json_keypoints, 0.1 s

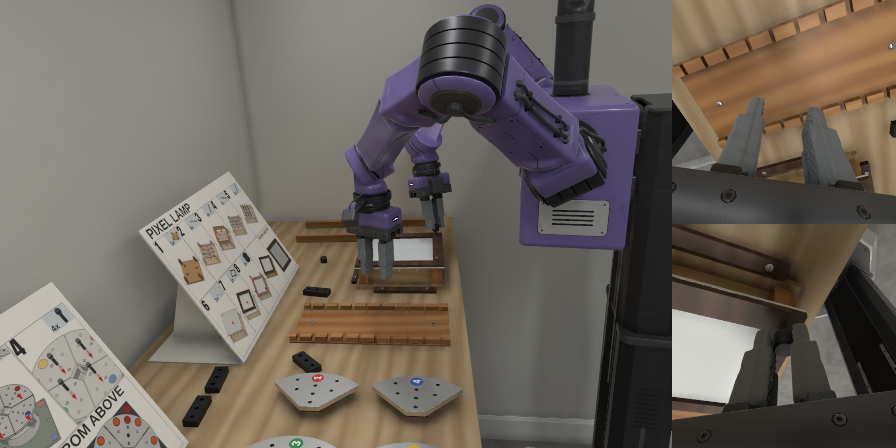R 332 -146 92, -15 19 -97, -77 -64 0, 17. L 381 220 129, 0 0 -100, 94 -34 0, 34. Base. Camera 123 1061 531, 35 -88 -33, -94 -34 -8
{"right": {"points": [350.4, -168.8, 208.0, 346.1, -134.4, 91.6, 317.8, -158.0, 91.5]}, "left": {"points": [380.3, 219.7, 249.4, 405.9, 210.4, 129.4, 355.2, 228.9, 129.3]}, "base": [0.0, 0.0, 0.000]}

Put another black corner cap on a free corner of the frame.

{"right": {"points": [351.3, -167.6, 207.0, 339.8, -139.6, 90.4, 324.5, -152.6, 90.6]}, "left": {"points": [380.4, 219.7, 249.3, 406.1, 210.4, 129.3, 355.4, 228.9, 129.2]}}
